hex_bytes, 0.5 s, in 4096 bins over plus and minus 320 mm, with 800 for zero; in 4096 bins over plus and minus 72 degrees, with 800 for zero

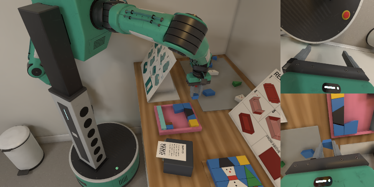R 265 648 770, 0 100 0, -99 -1 -13, 32. L -520 1126 1123, 0 100 -1, -99 0 -11, 110. Base. Camera 1593, -3 63 77, 100 5 0

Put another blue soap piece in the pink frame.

A1BAC580680580282FC29800800800800800800000800800800
